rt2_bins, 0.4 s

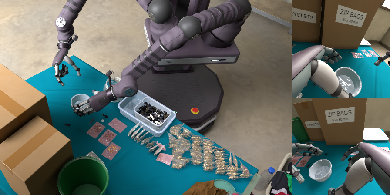R 159 -629 102, 53 41 -74, 61 -79 1, 54, tips 15 -4 139, 15 94 141, 6 35 80, -9 32 71, -22 31 63. L 279 -569 76, -54 -54 -64, -71 71 0, 114, tips 15 24 137, 21 -109 141, 4 -109 140, -13 -110 136, -28 -111 118. Camera 1230 -525 1210, -63 17 -76, 16 98 9

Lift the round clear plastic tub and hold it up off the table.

0 128 128 128 128 128 128 197 127 141 114 128 116 114 128 128 128 128 128 128 128 128 128 119 119 106 128 128 128 12 128 125 130 128 133 128 128 133 128 128 133 128 128 131 130
